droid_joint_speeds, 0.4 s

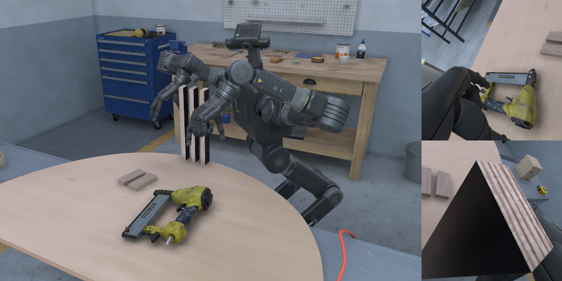R joints 116 12 -78 107 -106 103 -88, 434 44 183, 0 0 -100, 100 0 0, 96, tips 15 -12 123, 21 106 124, 4 106 125, -13 107 122, -28 104 102. L joints 24 106 15 105 102 -80 20, 408 450 251, -1 0 -100, -100 -3 1, 63, tips 15 7 124, 15 -99 125, 6 -44 74, -10 -40 66, -21 -39 60. Torso joints 197. Camera 709 1434 710, -28 -87 -41, -95 31 -1

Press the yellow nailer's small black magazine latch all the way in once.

[0.00, 0.00, 0.00, 0.00, 0.00, 0.00, 0.00, 0.00, 0.000, 0.000, 0.000, 0.000, 0.000, 0.000, 0.000, 0.000, 0.000, 0.000, 0.000, 0.000, 0.000, 0.000, 0.000, -0.99, 0.48, 0.13, -0.48, -0.06, 0.59, 0.29, 0.55, 0.001, -0.030, 0.003, 0.003, 0.031, 0.003, 0.000, 0.000, 0.000, 0.000, -0.002, -0.002, 0.000, 0.000, 0.000, 0.000]
